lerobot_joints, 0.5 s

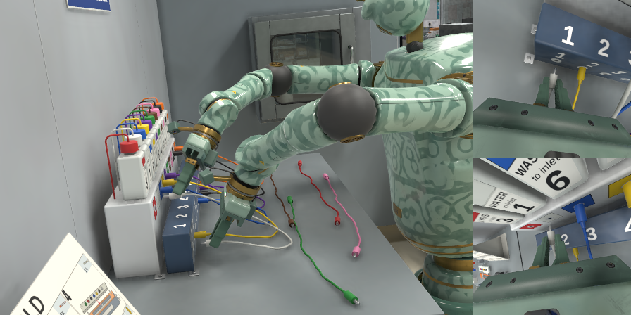R joints 110 6 -102 68 -112 52 -115, 678 83 149, 50 43 -75, -1 -87 -50, 12. L joints 115 34 -120 104 -134 60 -111, 607 148 50, 51 -9 -86, 0 -99 10, 12. Torso joints 236. Base. Camera 562 1211 504, -2 -97 -25, -99 4 -9
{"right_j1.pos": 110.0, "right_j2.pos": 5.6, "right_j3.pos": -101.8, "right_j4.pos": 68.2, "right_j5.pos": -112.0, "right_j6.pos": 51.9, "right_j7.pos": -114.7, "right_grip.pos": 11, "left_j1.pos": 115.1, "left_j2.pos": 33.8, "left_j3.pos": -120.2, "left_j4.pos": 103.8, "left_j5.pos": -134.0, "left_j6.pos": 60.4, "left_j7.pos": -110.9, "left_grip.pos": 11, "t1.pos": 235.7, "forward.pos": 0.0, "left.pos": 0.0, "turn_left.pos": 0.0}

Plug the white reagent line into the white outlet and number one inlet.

{"right_j1.pos": 109.1, "right_j2.pos": 5.0, "right_j3.pos": -101.4, "right_j4.pos": 65.5, "right_j5.pos": -110.2, "right_j6.pos": 51.7, "right_j7.pos": -118.2, "right_grip.pos": 0, "left_j1.pos": 114.3, "left_j2.pos": 33.5, "left_j3.pos": -120.0, "left_j4.pos": 102.0, "left_j5.pos": -133.3, "left_j6.pos": 59.1, "left_j7.pos": -112.0, "left_grip.pos": 0, "t1.pos": 235.7, "forward.pos": 0.1, "left.pos": 0.0, "turn_left.pos": 0.0}
